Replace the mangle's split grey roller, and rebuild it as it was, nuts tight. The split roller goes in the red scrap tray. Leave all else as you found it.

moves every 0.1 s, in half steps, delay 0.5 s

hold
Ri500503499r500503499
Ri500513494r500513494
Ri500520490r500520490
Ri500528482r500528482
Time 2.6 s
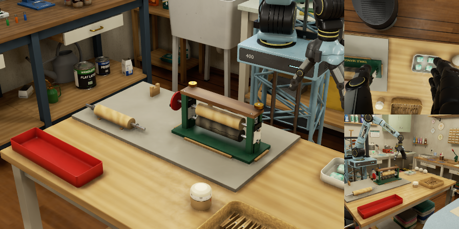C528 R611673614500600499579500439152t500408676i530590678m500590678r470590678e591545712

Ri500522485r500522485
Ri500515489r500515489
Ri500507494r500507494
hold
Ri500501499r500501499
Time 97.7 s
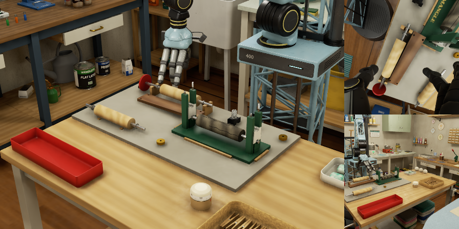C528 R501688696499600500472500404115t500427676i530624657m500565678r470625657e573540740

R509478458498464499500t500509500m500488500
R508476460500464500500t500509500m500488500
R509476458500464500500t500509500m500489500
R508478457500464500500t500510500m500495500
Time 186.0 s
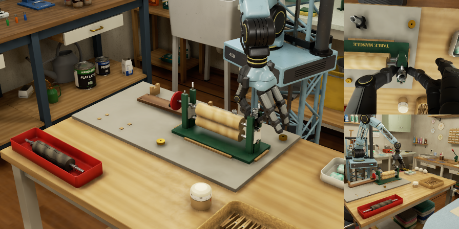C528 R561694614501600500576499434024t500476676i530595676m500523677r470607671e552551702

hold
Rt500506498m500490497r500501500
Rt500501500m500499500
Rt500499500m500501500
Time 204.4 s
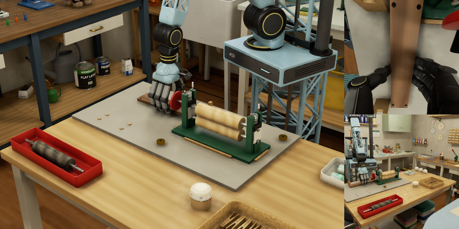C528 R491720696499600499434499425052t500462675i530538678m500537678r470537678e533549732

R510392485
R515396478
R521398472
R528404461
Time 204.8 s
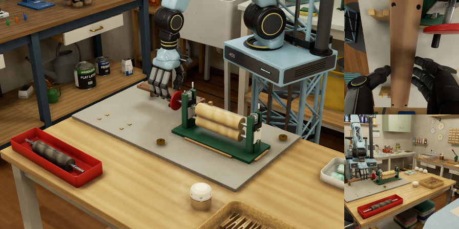C528 R492705696498600499434498425052t500462675i530537678m500537678r470537678e544543738

R536414450
R544432435502498501500
R554454424
R559478418
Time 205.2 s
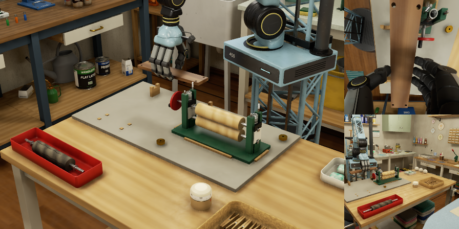C528 R495682692498600499434498425052t500462675i530537678m500537678r470537678e563537744

R561500414500500500500
R561514414502500501500
R563524415
R563528415
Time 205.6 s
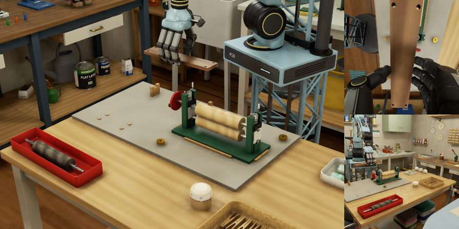C528 R503666680497600500434498425052t500462675i530537678m500537678r470537678e576535746

R560528416
R559526418499498502500
R559526418e460516453
R549528433
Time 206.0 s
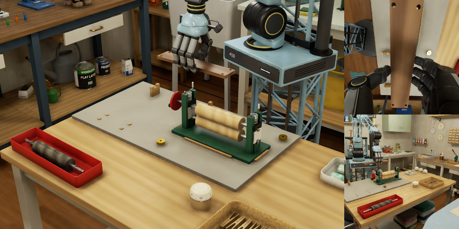C528 R516666662497600501434499425052t500462675i530537678m500537678r470537678e575535743

R528534459
R513528482
R506514496500500500500
hold
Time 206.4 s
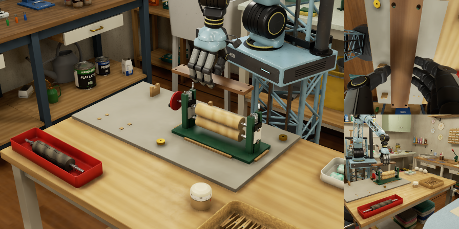C528 R529672644496600502435499424052t500462675i530537678m500537678r470537678e567538733

hold
hold
R497502501498500499500
R497506501
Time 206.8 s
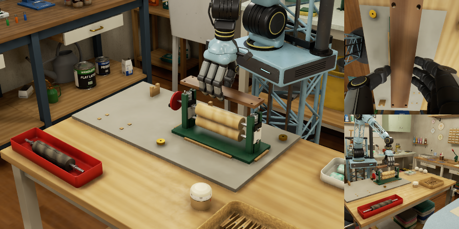C528 R535678636496600502435499424052t500462675i530537678m500537678r470537678e560541725

R499510502
R500510500
R500506500
R500502500
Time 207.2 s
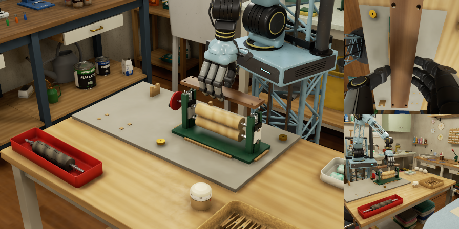C528 R535678636496600502435499424052t500462675i530537678m500537678r470537678e560541725

hold
hold
R500514500
R502528501
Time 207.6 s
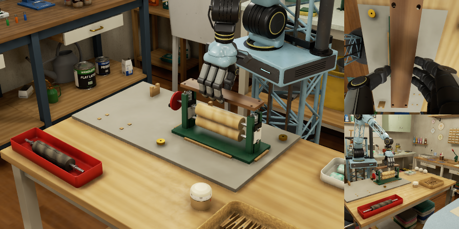C528 R535681636496600501435498424052t500462675i530537678m500537678r470537678e559541724

R500530500
R500522500
R501518503
R500516500
hold
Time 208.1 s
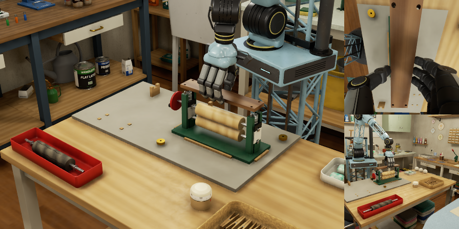C528 R535682636496600501435498424052t500462675i530537678m500537678r470537678e558542723

hold
R500500500t500518496i500490498m500490498r500490498
Rt500506499i500497500m500496500r500496500
Rt500499500i500501500m500501500r500501500
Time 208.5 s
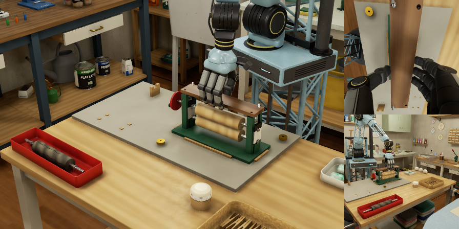C528 R535687636496600501435499424052t500462675i530537678m500537678r470537678e556543721

hold
Ri500501500m500501500r500501500
Rt500500499i500501500m500501500r500501500
Rt500498500i500503500m500503500r500503500
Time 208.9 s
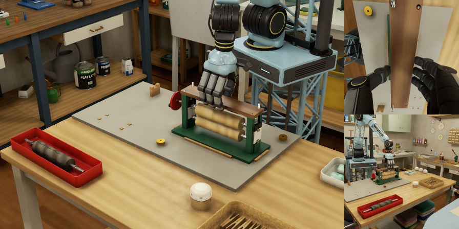C528 R535687636496600501435498424052t500462675i530537678m500537678r470537678e556543721

Rt500493500i500507500m500507500r500507500
Rt500491500
Rt500494500i500504500m500504500
hold
hold
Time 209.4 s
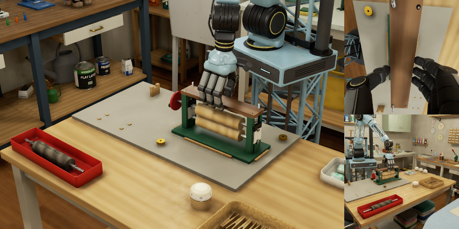C528 R535687636496600501435498424057t500459675i530540678m500540678r470540678e556543721

R500496500
R500482500
R500468500
R499462502498500495500
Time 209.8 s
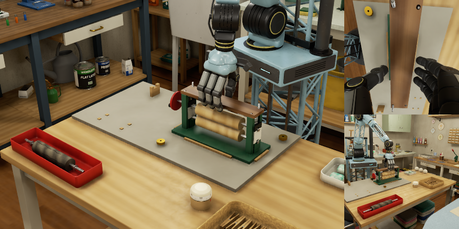C528 R535687636496600501435498424069t500452675i530545678m500545678r470545678e556543721

R499464502497500492500
R497478501
R500492500499500497500
hold
hold
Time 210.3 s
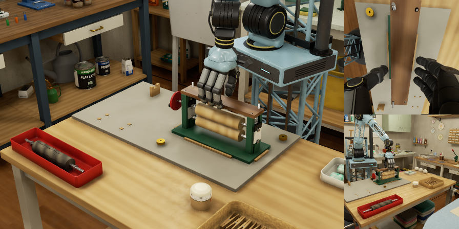C528 R535684636496600501435498424069t500452675i530545678m500545678r470546678e558542723

R500500500t500500501i500501500m500501500
Rt500493503i500511501m500507502r500511501
Rt500479505i500534501m500521504r500532501
Rt500465503i500557492m500535502r500553495
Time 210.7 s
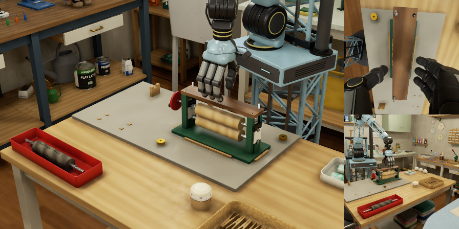C528 R535679636499600499435499424069t500452675i530545678m500545678r470546678e560541726

Rt500463498i500564481m500537498r500558485
Ri500538485m500526496r500544482
Rt500486496i500520488r500523487
Rt500493498i500512491r500514490
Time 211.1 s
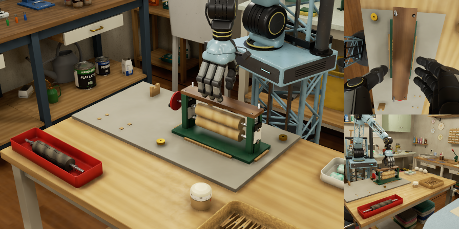C528 R535679636500600499435499424072t500451676i530547678m500547679r470547678e559541726

Rr500509493
R502498501t500500499m500499500
R506488500500492500500t500505500m500495500
R511480500500484500500t500508500m500492500
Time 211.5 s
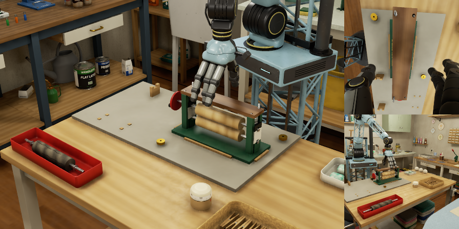C528 R535679636500600499435499424148t500414678i530613666m500586680r470609668e559541726

R519484501500470500500t500510500m500490500
R528494500500458500500t500510499m500490499
R533500498500452500500t500509499m500490499
R533500498500450500500t500507499m500490499
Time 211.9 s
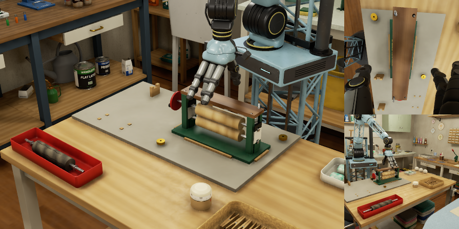C528 R536678636500600499435499424152t500409676i530624657m500589678r470624658e560540726

R534500500500450500500t500506500m500490500
R534500500502450501500t500506500m500489500
R534500500502452501500t500507500m500488500
R532500499501452498500t500508500m500488500
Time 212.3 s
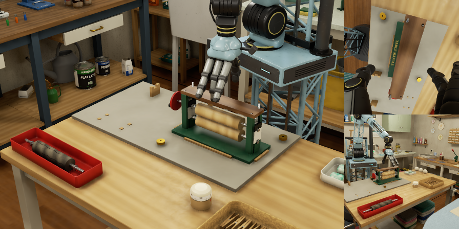C528 R539676636500600499452499412136t500419676i530625657m500578679r470623658e562540728

R532498499501450498500t500508500m500488500
R532498499500450500500t500508500m500489501
R535500498500452500500t500509500m500488500
R534500500501452498500t500509500m500488500e492502503
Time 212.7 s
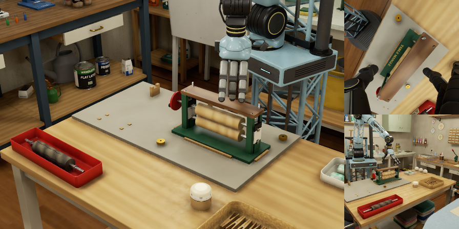C528 R547676636499600499488499401115t500427676i530625657m500566678r470623658e563539728

R532500499501450498500t500510500m500488500e490502503
R532500499500450500500t500509500m500488500e495500502
R535500498500452500500t500509500m500489500
R535500498501452498500t500510500m500495500
